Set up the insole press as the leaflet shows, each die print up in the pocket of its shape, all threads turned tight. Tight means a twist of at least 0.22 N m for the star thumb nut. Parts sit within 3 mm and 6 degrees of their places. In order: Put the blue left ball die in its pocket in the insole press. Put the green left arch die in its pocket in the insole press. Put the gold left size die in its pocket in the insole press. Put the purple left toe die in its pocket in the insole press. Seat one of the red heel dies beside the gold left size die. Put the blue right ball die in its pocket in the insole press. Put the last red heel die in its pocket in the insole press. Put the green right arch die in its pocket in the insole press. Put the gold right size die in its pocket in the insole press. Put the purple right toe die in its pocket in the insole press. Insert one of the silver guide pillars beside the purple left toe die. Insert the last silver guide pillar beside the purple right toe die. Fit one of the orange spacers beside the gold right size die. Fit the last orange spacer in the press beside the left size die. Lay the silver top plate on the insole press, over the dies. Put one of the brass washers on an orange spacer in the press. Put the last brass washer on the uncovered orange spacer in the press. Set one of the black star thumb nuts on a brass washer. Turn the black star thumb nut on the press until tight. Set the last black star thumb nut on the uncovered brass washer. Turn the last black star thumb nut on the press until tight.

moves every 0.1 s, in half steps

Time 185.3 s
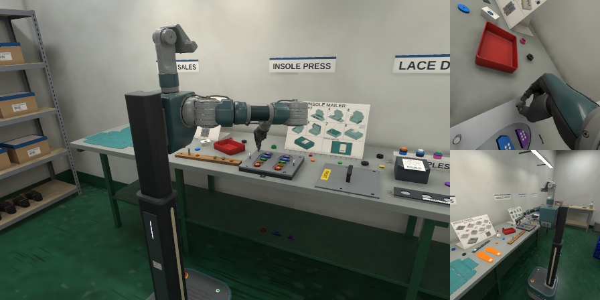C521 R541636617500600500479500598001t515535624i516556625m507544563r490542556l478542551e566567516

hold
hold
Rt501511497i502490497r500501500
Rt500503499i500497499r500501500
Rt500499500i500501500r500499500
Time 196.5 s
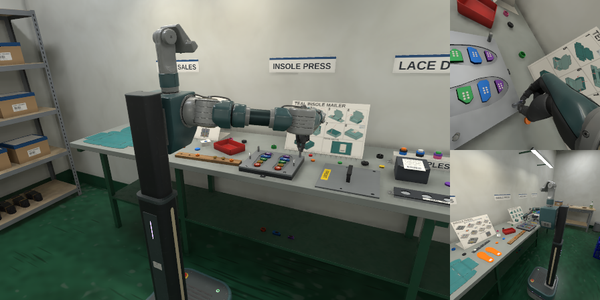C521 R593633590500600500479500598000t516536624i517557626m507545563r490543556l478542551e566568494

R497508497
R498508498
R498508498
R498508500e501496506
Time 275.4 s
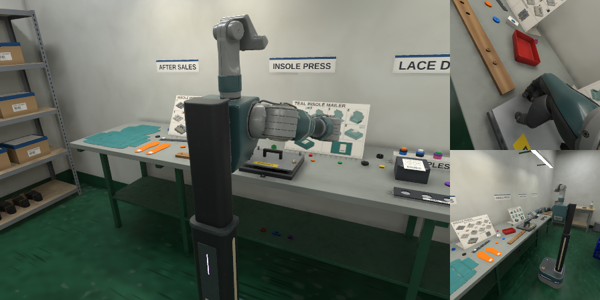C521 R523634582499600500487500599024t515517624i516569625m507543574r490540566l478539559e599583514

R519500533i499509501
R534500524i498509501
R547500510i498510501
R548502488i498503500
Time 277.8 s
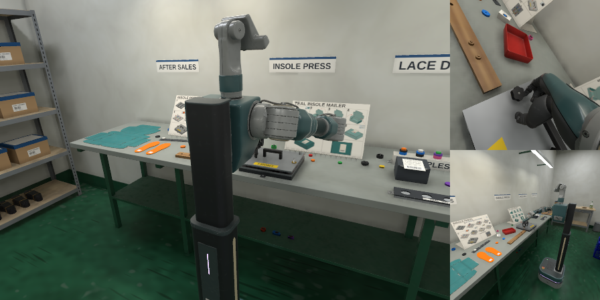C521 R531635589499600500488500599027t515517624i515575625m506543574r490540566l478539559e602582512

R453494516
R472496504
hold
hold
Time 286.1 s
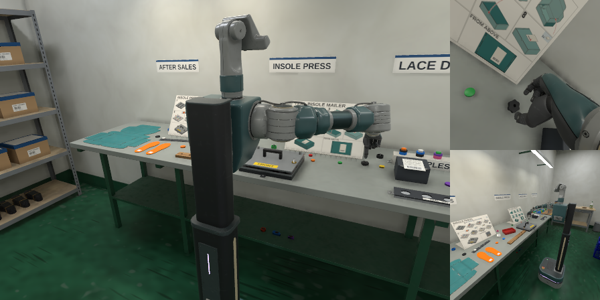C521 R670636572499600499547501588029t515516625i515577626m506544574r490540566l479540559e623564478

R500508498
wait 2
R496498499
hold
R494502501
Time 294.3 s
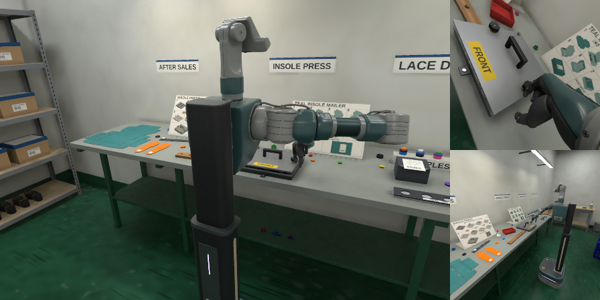C521 R579633551500600501488499599025t515517625i515570625m507544574r490540566l478539559e626567459

R474502535i501503500
R495500540i500506500
R515500536i499509501
R531500525i498510501
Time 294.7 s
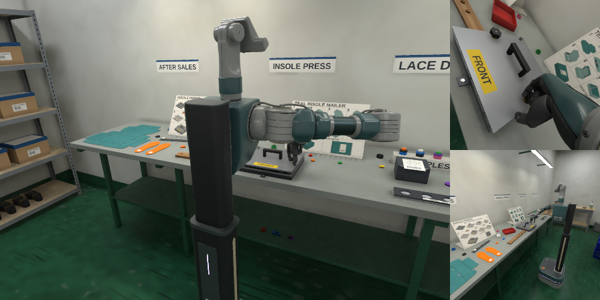C521 R575634557499600500487500599024t515517625i518569624m506544574r490540566l478539559e625568466

R543498511i498510501
R545500491i496503500e504486472
R531500472i498497500
R510500463i498493500
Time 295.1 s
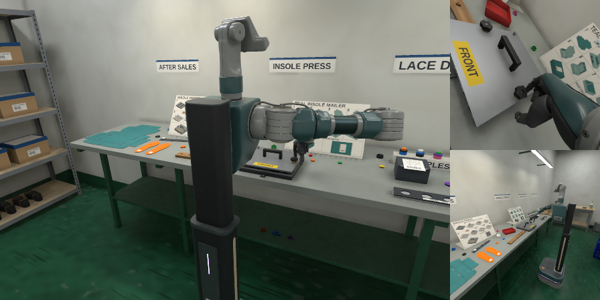C521 R584634557500600500487500599032t515518625i514585626m506544574r490540566l478539559e626566461

R490500461i500491500
R470500469i501489500
R455500480i502489499
R445502498i502492499
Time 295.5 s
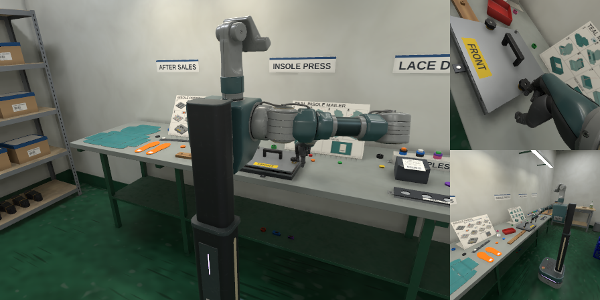C521 R581634551500600501489499599026t515518625i514572625m507544574r490540566l478539559e626566457

R457502519
R474504535i501504501
R493502539i500507502
R515502536i499511502
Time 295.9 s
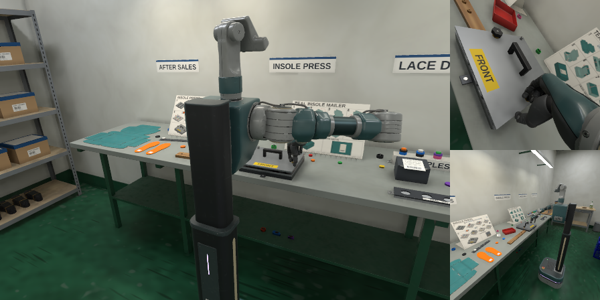C521 R575634556500600500487500599023t515518625i517567624m507544574r490540566l478539559e625568465

R531500525i498511501
R545500510i498512501
R549502492i498506500
R531502472i498498500
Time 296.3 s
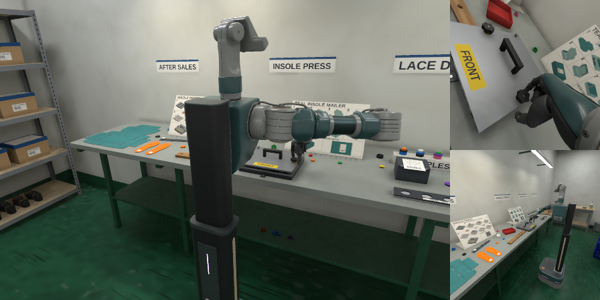C521 R582634559500600500487500599032t515518625i516585626m506544574r490540566l478539559e626567463

R510500463i498494500
R488500463i499491500e502494472
R472500467i501489500e501492484
R455500480i502488499e500502502
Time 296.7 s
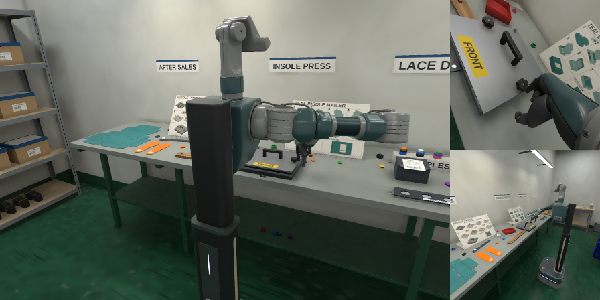C521 R584634552501600501489499599030t515518625i513581626m506544574r490540566l478539559e626566457

R444500496i502490499e500508518
R453502520i501498500
R474504535i501503501
R497502540i500507501
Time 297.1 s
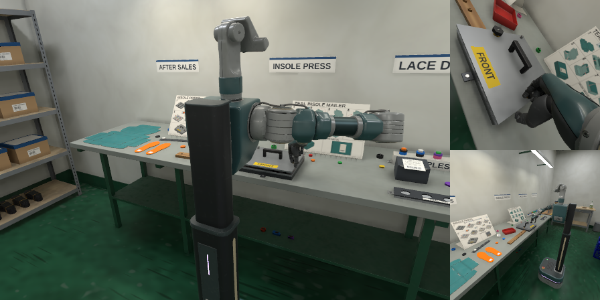C521 R575634554500600500487500599023t515518625i516566624m507544574r490540566l478539559e626568463

R515500536i499510501
R531500525i498511501
R544498514i498512501
R547500492i498504500
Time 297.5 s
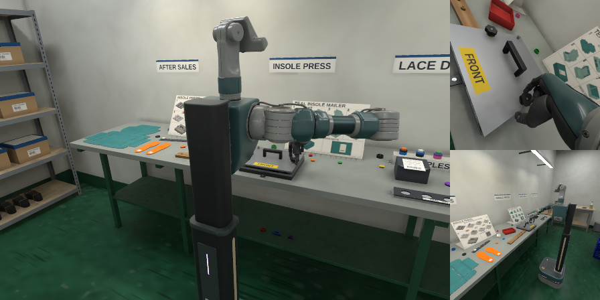C521 R579634560500600500486500599030t515518625i516582625m506544574r490540566l478539559e625567466

R531500472i498497500
R511500461i498494500
R490500461i499491500
R470500469i501489500
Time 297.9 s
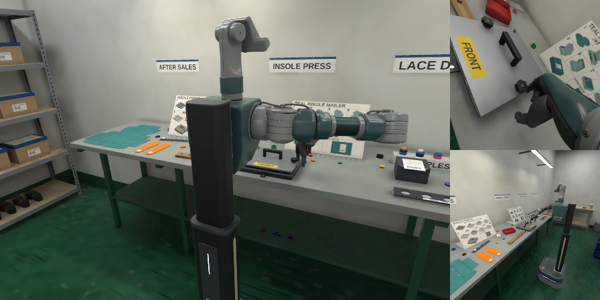C521 R584635553500600500488500599031t515518625i513583625m506544574r490540566l478539559e626567458

R457500482i502490500
R445500498i502492500
R455502519e498500538
R474502535i501504501
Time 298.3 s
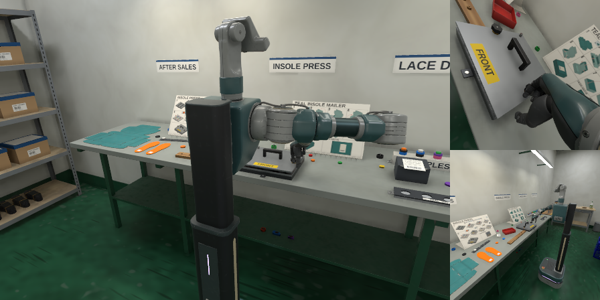C521 R576634552500600501488499599023t515518625i515568625m507544574r490540566l478539559e626568461

R495502540i500507501
R515502536i499510501
R531500527i498511501
R545500512i498512500
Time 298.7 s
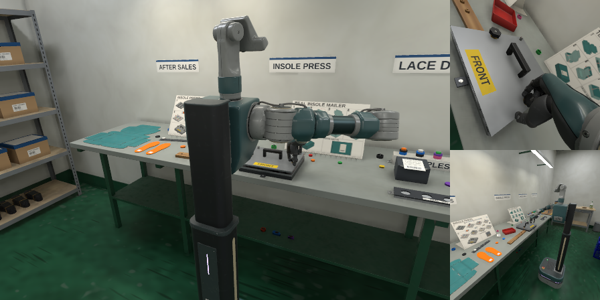C521 R576635559499600500486500599026t515518625i518574626m506544574r490540566l478539559e625567467

R551500493i496508500
R539500474i496501499
R519500467i498495500
R513498487i500492500
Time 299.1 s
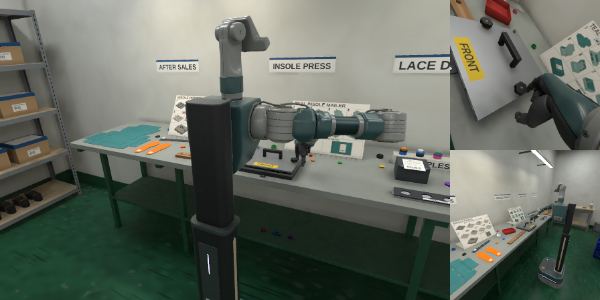C521 R585635555500600500488500599032t515518625i513585625m506544574r490540566l478539559e626566459

R514498511i501491500
R501498535
R478498542i501498500
R458496534
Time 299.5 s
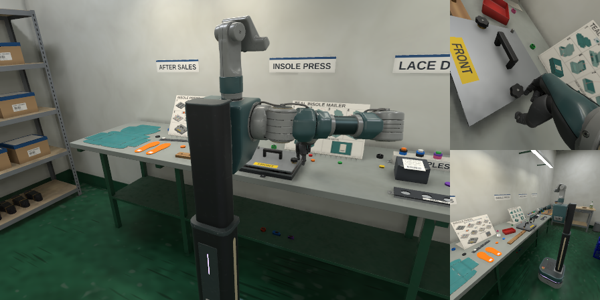C521 R586635559500600500487500599028t515518625i514576625m506544574r490540566l478539559e626567464

R453494520e496500536
R466494507
hold
hold
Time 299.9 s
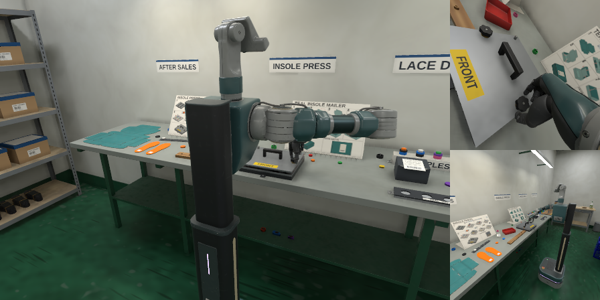C521 R578634563500600500487500599028t515518625i515577625m506544574r490540566l478539559e625567470

hold
Rt500503500i500497500
R500498500500502500500t500509500i500491500
R498498500500514500500t500512500i500488500
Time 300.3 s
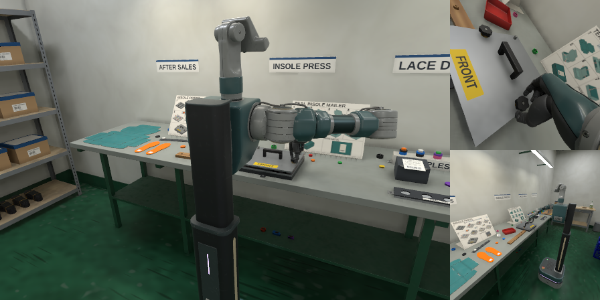C521 R579634563500600500488500599023t515521625i515573625m506544574r490540566l478539559e625567470

R498500498500530500500t500503500i500497500
R496500499500538500500t501511497i502491497m500500498r500500498l501500499
R498500500500538498500t503522493i503480493m500500497r500500497l501500497
R498498502500538498500t504529490i504473490m500500497r500500497
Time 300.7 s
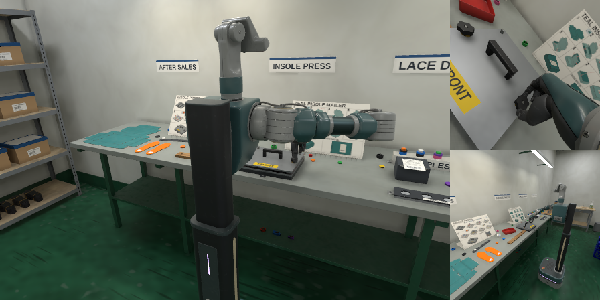C521 R579634563500600500512500599016t513525624i516568625m507544572r490540564l479539558e624569472

R496498499500538500500t505528490m500500497r500500497l501500497
R498498500500538500500t507531489i504472489m500500497r500500497
R498498500500536498500t509531489m500500497r500500497l501501498e492504527
R498498500500530498500t511530489m500500497r500500497l500500498
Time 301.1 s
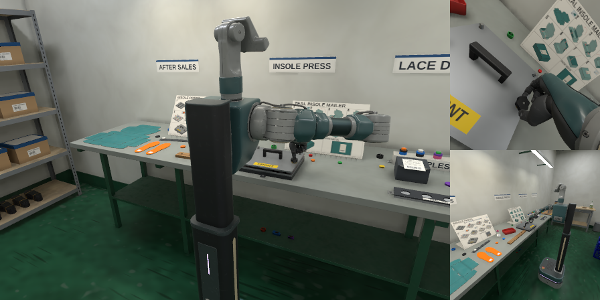C521 R579634563500600500538500593015t509526624i517567625m507544568r490540561l479539555e623572477

R498498500500520498500
R500498498500514500500t513531489i503473490m500500497r500501497l500500498
R500498500500514500500
R498498500498514500500t514531489m500500497l500501499
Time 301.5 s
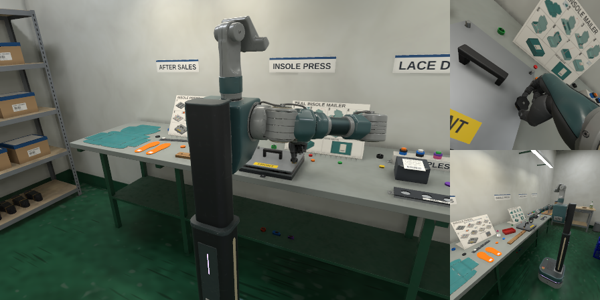C521 R579634563500600501549500587015t509526624i516567625m507544565r490541558l479539552e622573479

R498498500498514500500
R498500500500498500500t515531489i503474490m500501498r499501499l500501499
hold
hold
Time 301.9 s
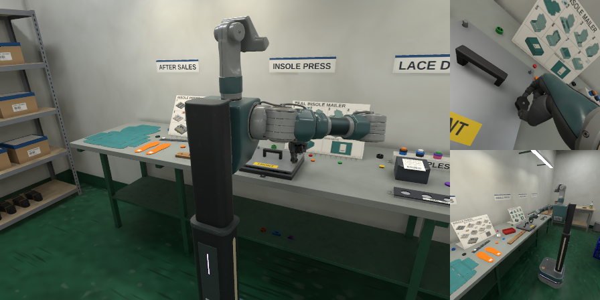C521 R579634563500600501549500587016t511525624i515567625m507545563r490542557l478541551e622573479

Rt514531488r500501499l500501499
hold
Rt511524493i503481494
Rt504508499i501493499
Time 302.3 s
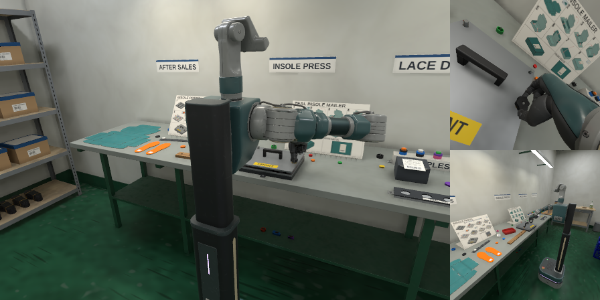C521 R579634563500600500549500587016t511525624i515567625m507545562r490542556l478542551e622573479

Rt500499500i500501500r500499501l500499501
Rt500499500
Rt501499500i500502500
Rt501498500i500502500
Rt502494500i500506500m500499502r500500501l501500501
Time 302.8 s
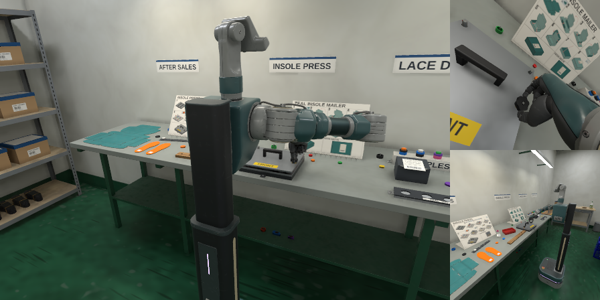C521 R579634563500600500550500587021t511522624i515570625m507545562r490541557l478541552e622573479

R496498499t503493500i500508500m500499506r500499504
Rt503496500i500505500l501499505
Rm500500506r500499506l500499504
R498496500m500500506
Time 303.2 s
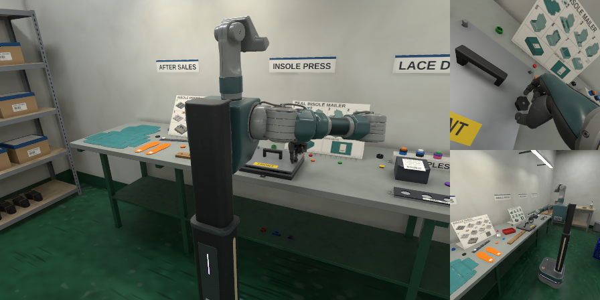C521 R579634563500600500550500587029t514516624i515576625m507544569r490540562l478540556e622573480

R498484500t501501500r500501503l500500502
R496470499m500500503r500500502
R496462499r500500502l501500502
R495456495t501497500i500503500
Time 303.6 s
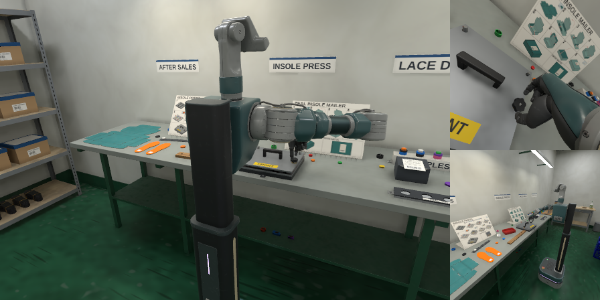C521 R579629563500600501550500587028t515517624i515576625m507544574r490540565l478539558e622571479

R489442485t501491500i500509500l500500501
R481426473t500489500i500511500l500500501e509462486
R475424458
R471426446
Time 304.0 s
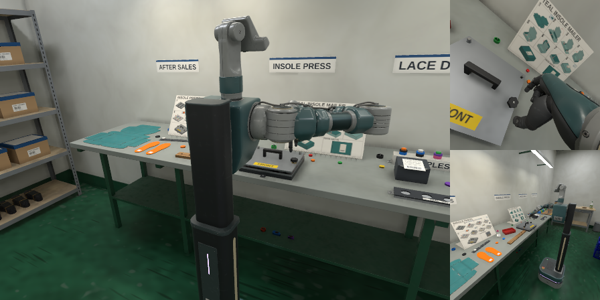C521 R576615558500600501550499587044t515507624i515587625m507544574r490540566l479539559e624564477

R467432444500500500500
R469436446
R475450458
R481466473
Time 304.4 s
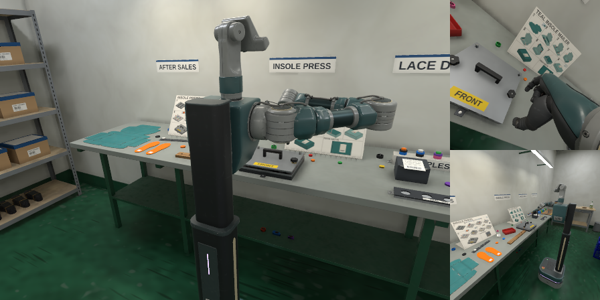C521 R570602547500600501550499587045t515505624i515588625m507544574r490540566l479539559e624559474

R490484488
hold
hold
hold
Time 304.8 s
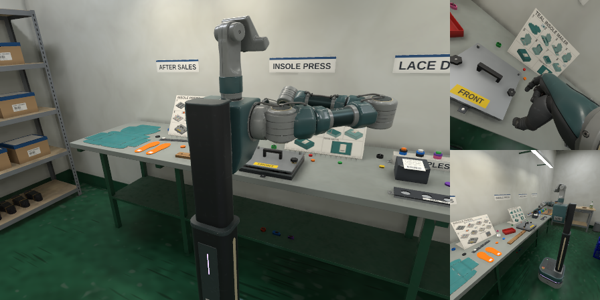C521 R569600546500600501550499587045t515505624i515588625m507544574r490540566l479539559e624558474

hold
hold
hold
hold
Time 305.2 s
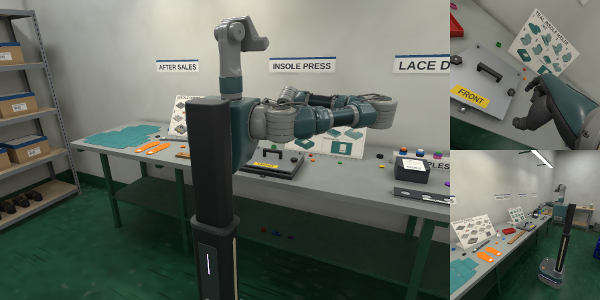C521 R569600546500600501550499587045t515505624i515588625m507544574r490540566l479539559e624558474

hold
hold
hold
hold
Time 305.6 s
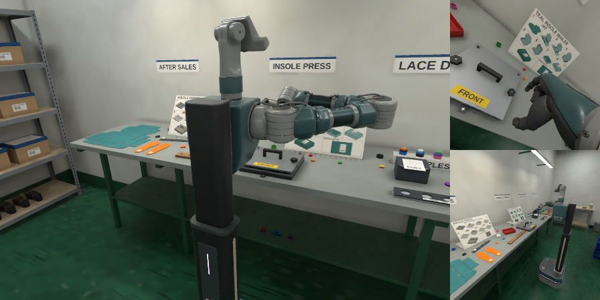C521 R569600546500600501550499587045t515505624i515588625m507544574r490540566l479539559e624558474

done
